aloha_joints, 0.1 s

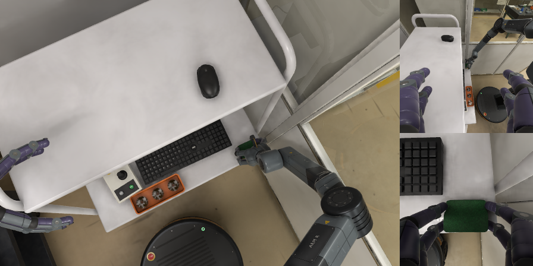R joints 40 70 -105 69 -76 7 -98, 454 -532 701, 34 -1 -94, -3 -100 0, 78, tips 22 -48 176, 22 48 176, -22 47 176, -22 -51 176. L joints 72 46 -42 94 -63 92 -132, 543 48 1481, -8 -75 -66, -100 9 2, 151, tips 22 88 176, 22 -88 176, -22 -88 176, -22 88 176. Torso joints 833. Camera 383 -226 2189, 16 -9 -98, -45 -89 1
[1.253, 0.798, -0.735, 1.647, -1.101, 1.605, -2.297, 1.00, 0.022, 0.088, 0.176, 0.022, -0.088, 0.176, -0.022, -0.088, 0.176, -0.022, 0.088, 0.176, 0.707, 1.216, -1.830, 1.200, -1.320, 0.120, -1.708, 0.51, 0.022, -0.048, 0.176, 0.022, 0.048, 0.176, -0.022, 0.047, 0.176, -0.022, -0.051, 0.176, 0.833]

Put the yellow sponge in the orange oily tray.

[1.255, 0.795, -0.736, 1.644, -1.102, 1.606, -2.297, 1.00, 0.022, 0.088, 0.176, 0.022, -0.088, 0.176, -0.022, -0.088, 0.176, -0.022, 0.088, 0.176, 0.813, 1.216, -1.967, 1.244, -1.551, 0.090, -1.430, 0.41, 0.022, -0.046, 0.176, 0.022, 0.046, 0.176, -0.022, 0.045, 0.176, -0.022, -0.047, 0.176, 0.833]
